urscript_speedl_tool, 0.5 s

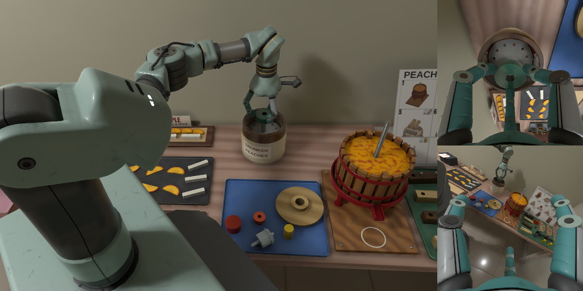R 302 392 103, -12 33 94, 99 11 9, 142, tips 0 -82 147, 71 41 147, -71 41 147. L 97 665 822, -1 100 1, 39 2 -92, 50, tips 0 33 146, 29 -16 146, -28 -16 146. Base. Camera 1606, -5 70 72, 100 7 0

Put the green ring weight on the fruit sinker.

speedl(in_tool([0.000, 0.000, 0.000, 0.00, 0.00, 0.00]), a=5) # right
rq_move(0) # right
set_thumb([0.000, 0.000, 0.000]) # right
set_index([0.000, 0.000, 0.000]) # right
set_middle([0.000, 0.000, 0.000]) # right
speedl(in_tool([-0.001, -0.001, 0.048, -0.04, 0.02, 0.00]), a=5) # left
rq_move(192) # left
set_thumb([0.000, 0.000, 0.000]) # left
set_index([0.000, 0.000, 0.000]) # left
set_middle([0.000, 0.000, 0.000]) # left
set_base([0.000, 0.000, 0.000])
